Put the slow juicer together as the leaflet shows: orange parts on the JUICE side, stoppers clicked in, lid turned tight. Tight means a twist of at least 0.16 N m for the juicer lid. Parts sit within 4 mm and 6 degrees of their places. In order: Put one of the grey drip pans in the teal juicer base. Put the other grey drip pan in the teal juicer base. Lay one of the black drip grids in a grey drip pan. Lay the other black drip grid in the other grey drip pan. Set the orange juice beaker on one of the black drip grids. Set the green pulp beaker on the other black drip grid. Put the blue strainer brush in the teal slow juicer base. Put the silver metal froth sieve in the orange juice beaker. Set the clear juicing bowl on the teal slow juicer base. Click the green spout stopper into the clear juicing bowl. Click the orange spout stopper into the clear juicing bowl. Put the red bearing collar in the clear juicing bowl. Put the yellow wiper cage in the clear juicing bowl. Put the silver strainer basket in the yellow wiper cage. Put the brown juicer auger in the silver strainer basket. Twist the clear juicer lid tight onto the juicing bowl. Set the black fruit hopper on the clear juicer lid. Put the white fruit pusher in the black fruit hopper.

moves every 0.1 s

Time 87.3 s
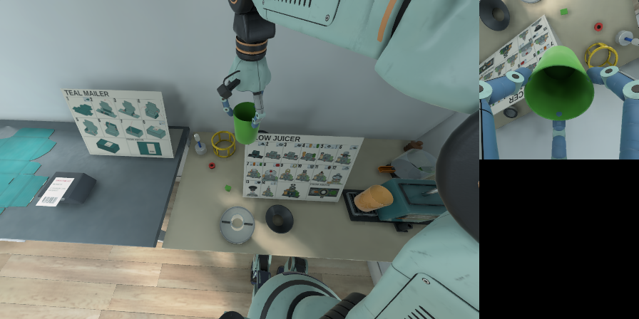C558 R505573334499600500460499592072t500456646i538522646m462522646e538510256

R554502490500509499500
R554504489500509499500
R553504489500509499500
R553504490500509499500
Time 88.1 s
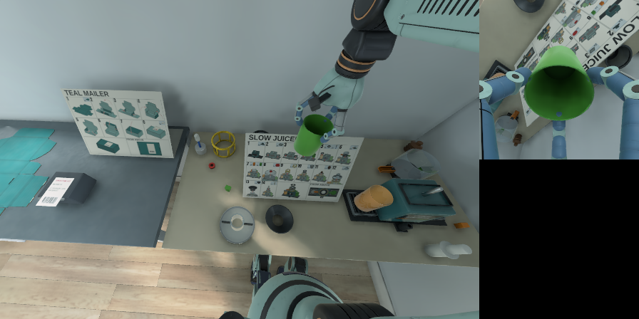C558 R552576325499600500487499599072t500456646i538522646m461522646e550504240

R554505489500509499500
R555505490500509499500
R554504490500509499500
R554504490499509499500m512491497
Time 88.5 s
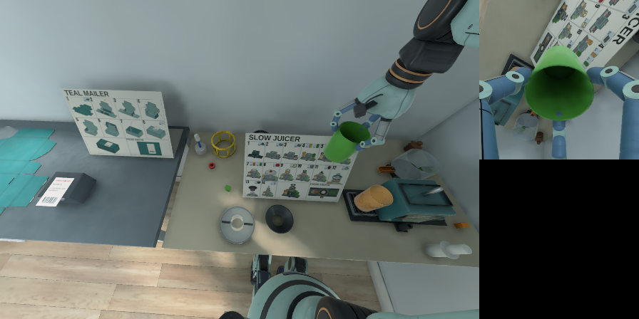C558 R576578320499600501500499600072t500456646i538522646m461522646e552504238

R554504490499509499500
R554505490500509499500
R554505490500509499500
R555505490500509499500
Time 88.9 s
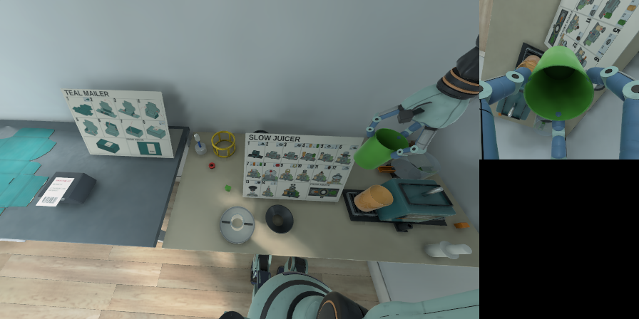C558 R599580315499600501514500599072t500456646i538522646m461521646e555505241

R554505490500509499500
R554505490499509499500
R553505490499509499500i487492497m513493497
R554505490500509499500
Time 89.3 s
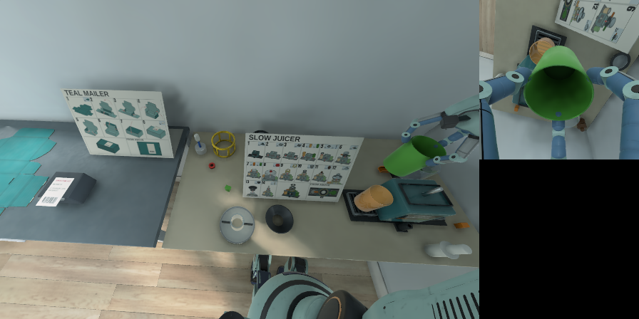C558 R623582311499600500527500596072t500456646i538522646m461522646e564508247

R555505490500509499500
R555505490500509499500
R554505490500509499500
R554505489500509499500
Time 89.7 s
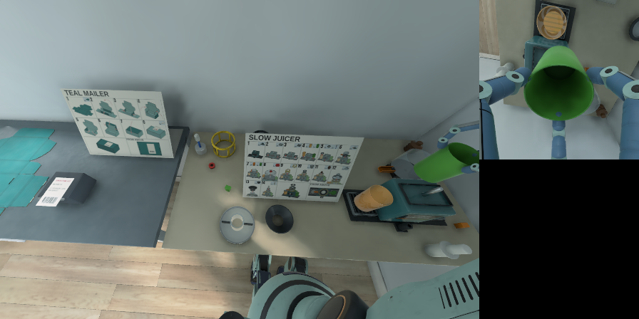C558 R646584306499600501540500592072t500456646i538522646m461522646e577514253

R555506489500509499500
R554507490500509499500
R553509490500509499500
R551514491500508499500
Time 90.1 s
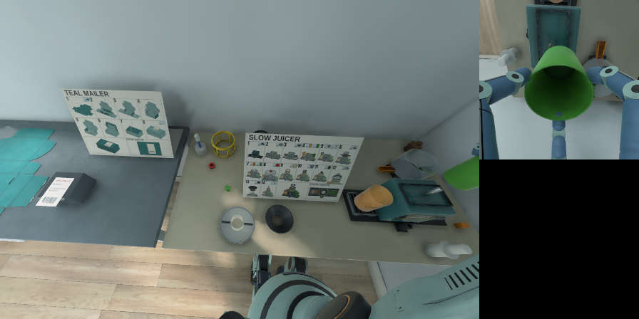C558 R670587301499600501552500585072t500456646i538522646m461522646e594524256

R546519491500507499500
R527514495500505499500
R508505498
hold
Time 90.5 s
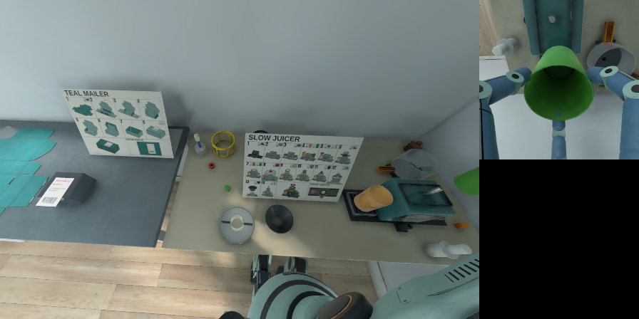C558 R680592299500600500557500582072t500456646i538522646m461522646e605533257

R499499501
hold
R503502500
R518513496500503500500
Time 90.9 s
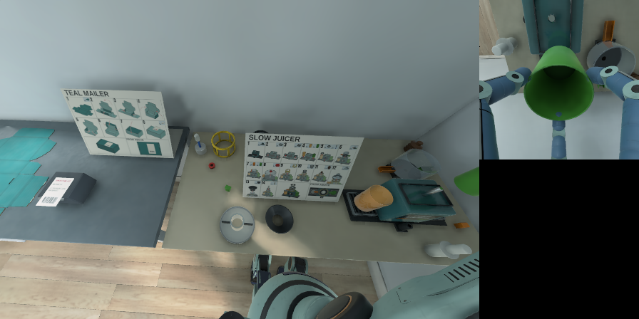C558 R681592299500600500557500582072t500456646i538522646m461522646e605534257

R534527493500506500500
R539539493500506500500
R533544494500505500500
R521548495500504500500
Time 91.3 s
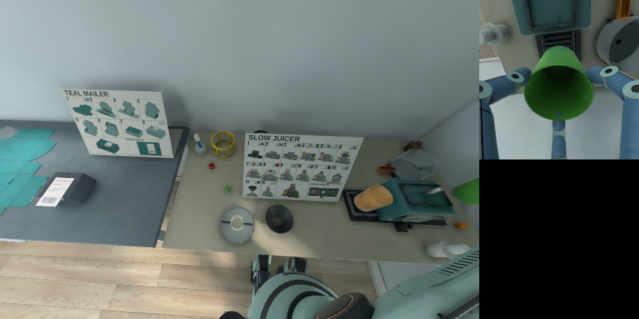C558 R696610296499600500564501577072t500456646i538522646m461522646e618550258

R513550497
R506549499500501499500
R501545500
R499534500
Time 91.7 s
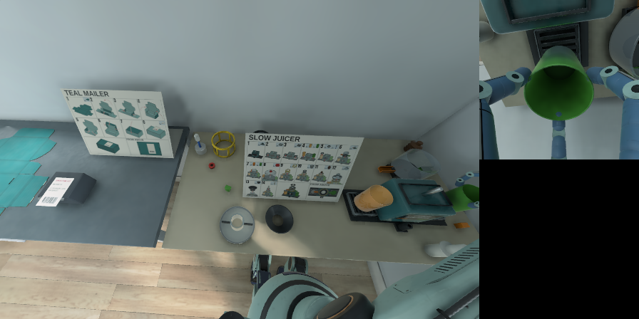C558 R698631296499600500566501575072t500456646i538522646m461522646e621557259

R499522500
R500510500
R500503500
hold
hold
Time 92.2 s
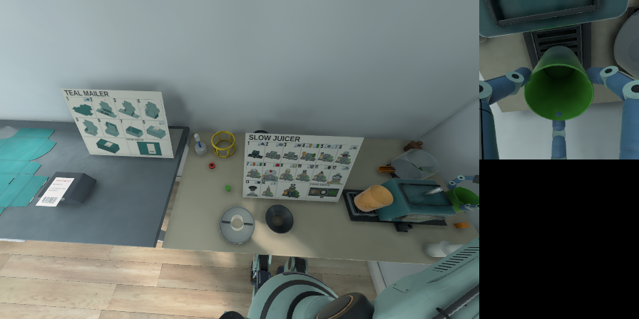C558 R698635296500600500566500576072t500456646i538522646m461522646e621558259

R496502501
R493505502
R491507502
R491509501500500501500
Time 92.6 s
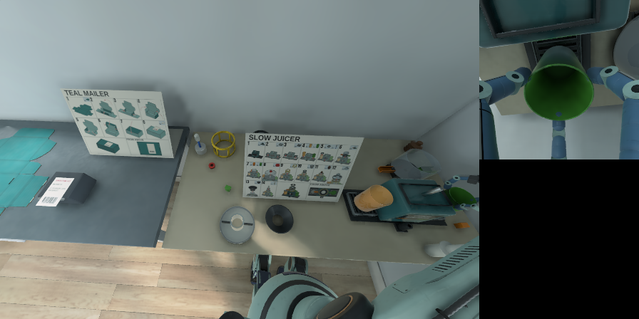C558 R696637296500600500566500576072t500456646i538522646m461522646e620555260

R494509501
R498507500
R500504500
R500501500
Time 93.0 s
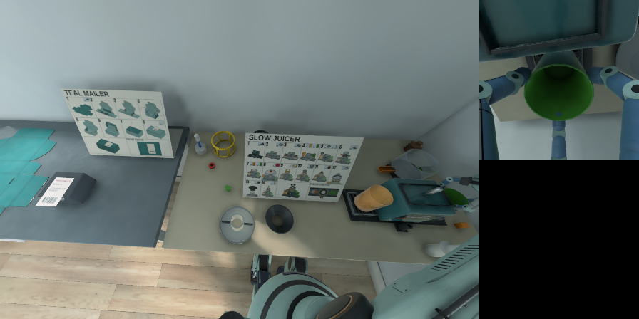C558 R694640297499600500566501576072t500456646i538522646m462522646e620555261

Rm512492498
hold
Rt500508499i490494499m509494499
Rt500503500i497498500m503498500
Rt500499500i501500500m499501500
Rt500497500i503501500m498502500
Rt500495500i504502500m496502500
Rt500491500i507505500m493504500
Rt500494500i506504500m495503500
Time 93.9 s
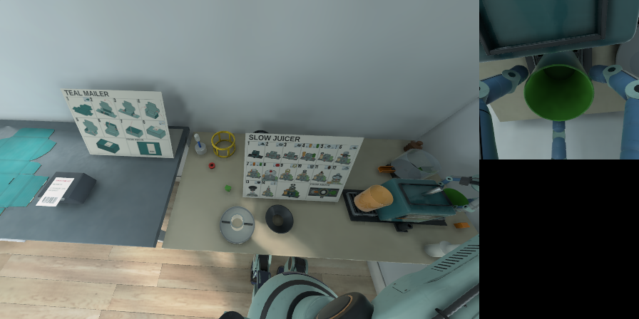C558 R694640297499600500566501576083t500450647i543524647m457524647e619555261

Ri503502500
R500499500
R500495500
R500490500
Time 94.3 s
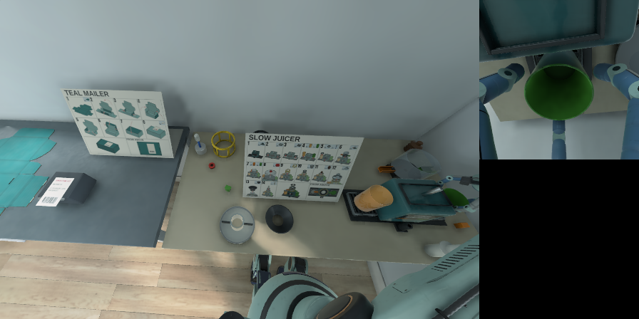C558 R694639297499600500566501576090t500447647i546526647m454526646e619555260

R500484500
R500480500
R500483500
R500488500
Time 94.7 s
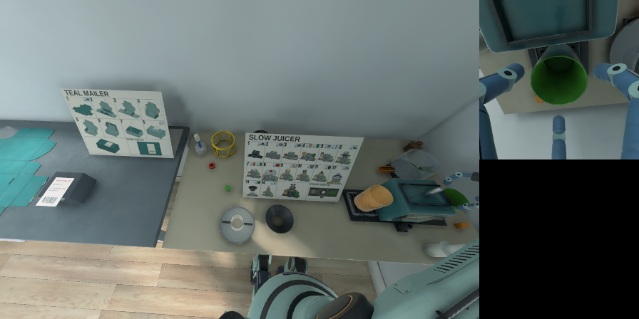C558 R694632297499600500566501576090t500447647i546526647m454526646e618553260

R501493500
hold
hold
hold
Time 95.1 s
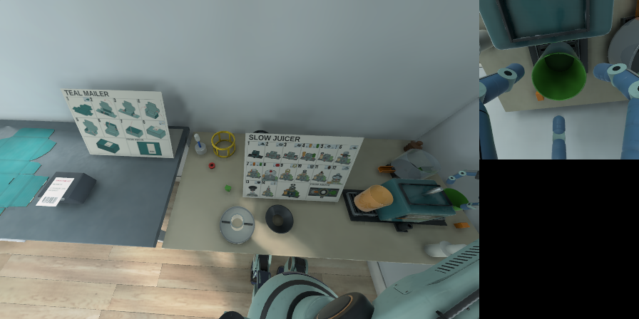C558 R694630296499600500566501576090t500447647i546526647m454526646e618552260

R494495502500499500500t500506500i495497500m506497500
R488488504500497500500t500512500i490494500m511494500
R478481507501496500500t500512500i490494500m511494500
R469476509501494501500t500512500i490494500m510494500
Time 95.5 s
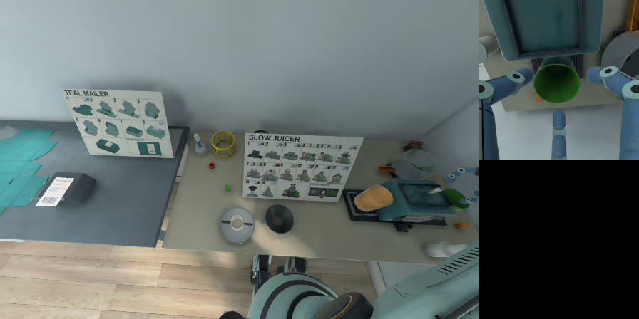C558 R687624299499600501562500579068t500458647i537521647m464521647e614546260

R461472512501493501500t500512500i489494500m510494500
R458471513501493502500t500503499i496498499m504498499
R456473514501492502500t500507498i490495497m510495497
R454478515501491502500t500502500i497499500m502499500
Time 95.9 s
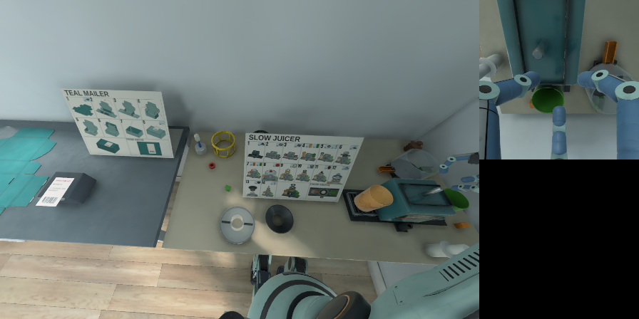C558 R668612305497600503552499585047t500468645i527516645m473516645e600531260

R451484515501491502500t500507499i492496499m507496499
R449489515501491502500t500500501i501500501m499501501
R450491516501491502500t500503499i496497499m504497499
R449491516502490502500t500498501i503501501m497501501
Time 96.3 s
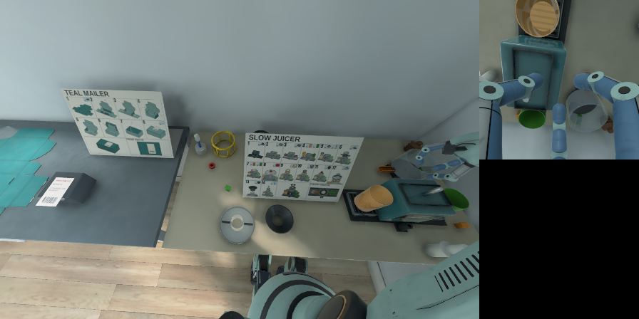C558 R646607311495600504540498592040t500471646i524514645m476514645e586521259

R449491516502490502500
R449491516501491502500
R449492516501491502500
R449492516502491501500
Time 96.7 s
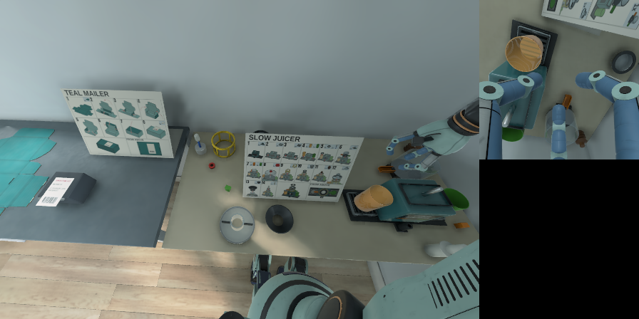C558 R623604318493600505526497597046t500469646i527515646m473515646e573514256

R450491516502491501500
R450491515502491502500
R450492515502490502500
R449492516502490502500
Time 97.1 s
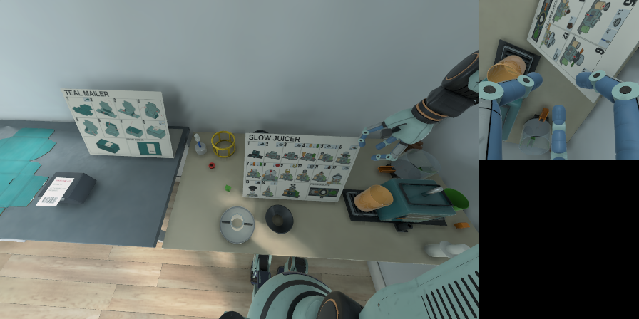C558 R601600325491599507512494599046t500469646i527515646m473515646e564510253

R449491516502491502500
R450491516502491501500
R449492516503491501500
R449492516503491502500
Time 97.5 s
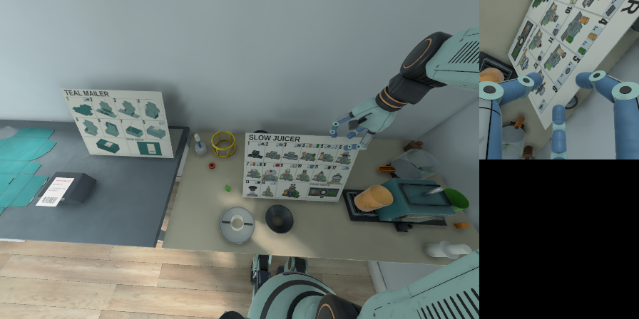C558 R578596332489599509498490600046t500469646i527515646m473515646e557508250

R448492516502491502500
R449493516502491501500
R449495516503491501500
R449497516503490501500
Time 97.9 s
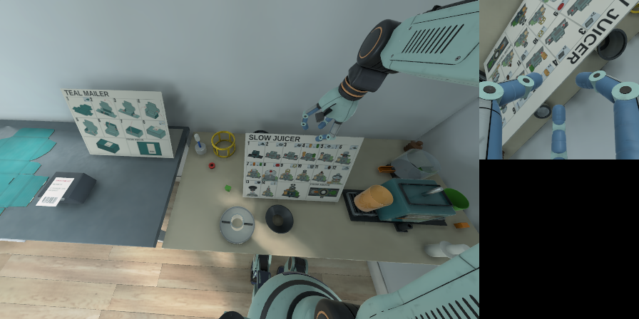C558 R555594339487599511484487598046t500469646i527515646m473515646e553508250

R448499516503490501500
R449500516503491501500
R448500516503491502500
R448501516503491501500
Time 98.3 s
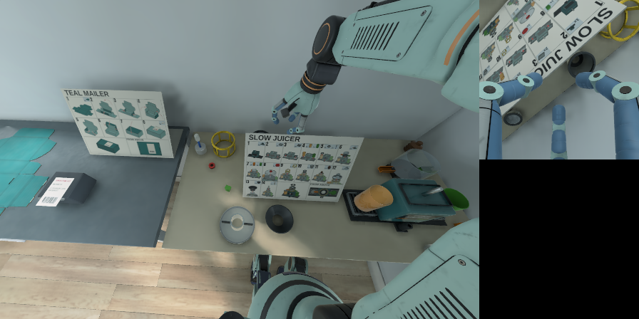C558 R533593346485598513471483594046t500469646i527515646m473515646e549509255

R448501516503490501500
R447500517503490501500
R449501516503491501500
R449503516503491501500
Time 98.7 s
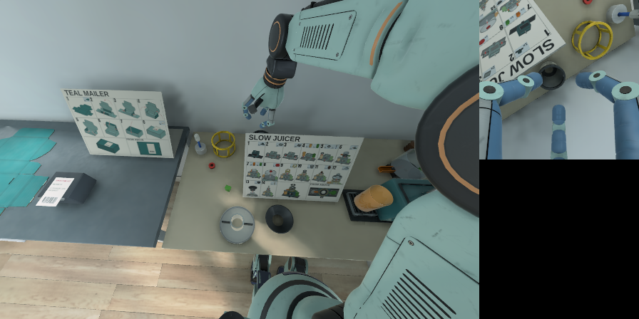C558 R510594354483598514457480588046t500469646i527515646m473515646e543513262

R450507516503491501500
R451513515503491501500
R452520514504492501500
R455525514504492501500
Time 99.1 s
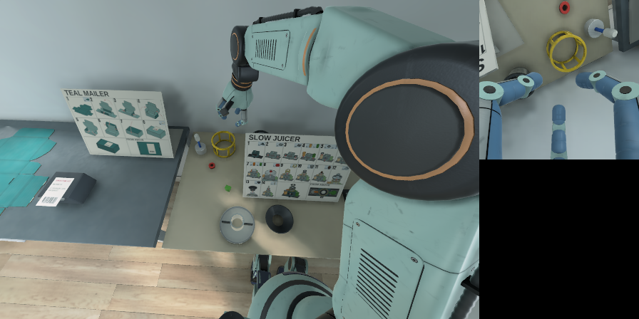C558 R488600360481597516446476581046t500469646i527515646m473515646e534520271

R456528513503492500500
R457530513503492500500
R457530513503492501500
R457529513503492501500
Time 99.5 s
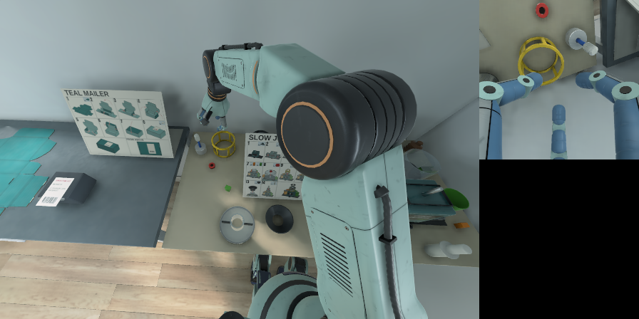C558 R469613366479596517437473573046t500469646i527515646m473515646e523530281

R457529513503493500500
R458530513504493500500
R460528513504493501500
R465524511503494501500
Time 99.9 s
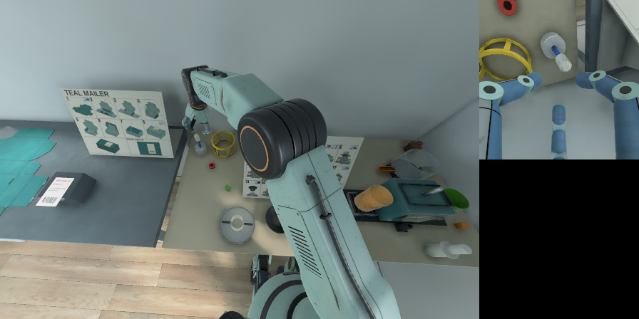C558 R451625372477596519429471564046t500469646i527515646m473515646e511545288

R481514507502496500500
R494504503
hold
R501500500
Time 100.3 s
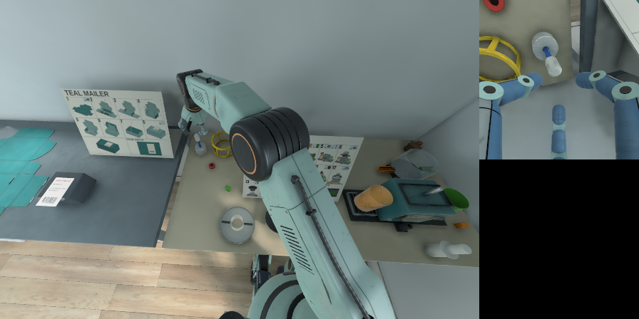C558 R447627373477595519428470562046t500469646i527515646m473515646e508551290

R500501500
R494505502500499500500
R488508504501498500500
R491507503
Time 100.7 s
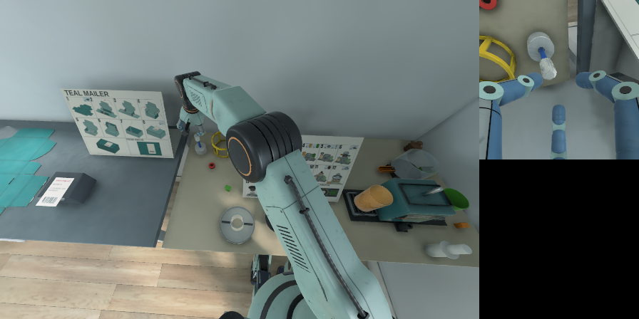C558 R444630374477595520427469561046t500469646i527515646m473515646e506554291

R497502501
hold
hold
R502507499
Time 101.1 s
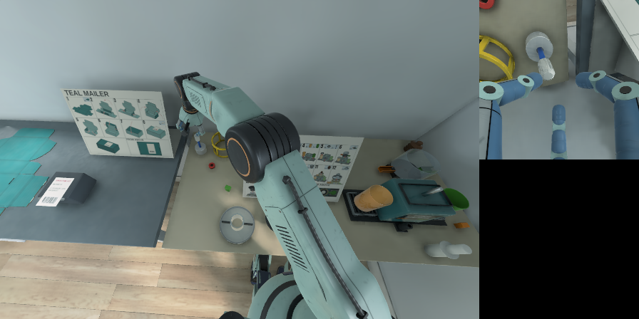C558 R444630374476595520427469560046t500469646i527515646m473515646e505554291

R505514498
R504518499500500501500
R502520499
R501519499
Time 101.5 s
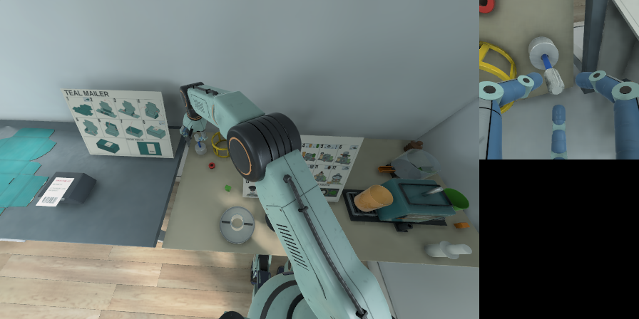C558 R445638374476595520427469561046t500469646i527515646m473515646e506555292

R501516500
R500509500
hold
R500500500
hold
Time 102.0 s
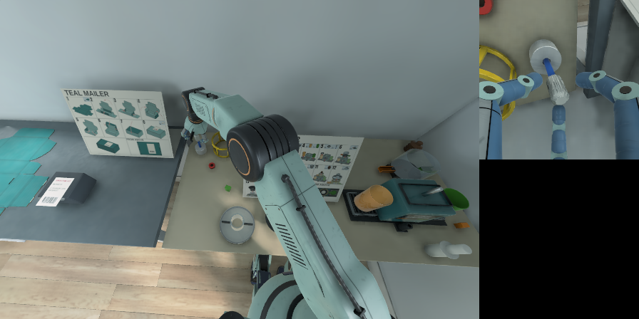C558 R445642374476595520427469561046t500469646i527515646m473515646e506556292

Rt500505500i496498500m504498500
hold
Rt500505500i496498500
Rt500505500i496498500m504498500
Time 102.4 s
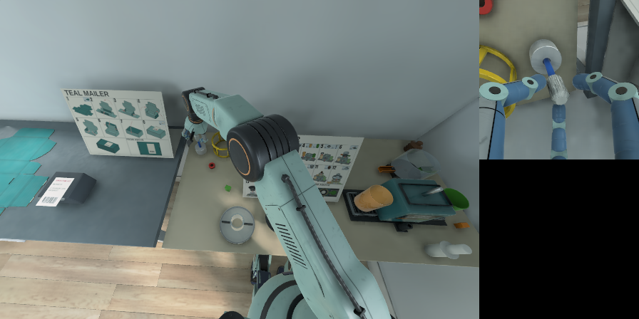C558 R445642374476595520427469561037t500474646i523513646m477513646e506556292

Rt500505500i496498500
Rt500505500i496498500m504498500
Rt500505500i496498500m504498500
Rt500505500i496498500
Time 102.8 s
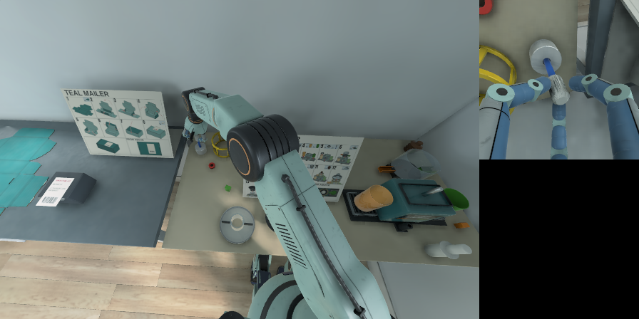C558 R445642374476595520427469561026t500481647i518511647m481511646e506556292

Rt500505500i496497500m504498500
Rt500505500i496497500m504498500
Rt500505500i496497500m504498500
Rt500502498i496498498m503498498
Rt500507496i490494494m509494495
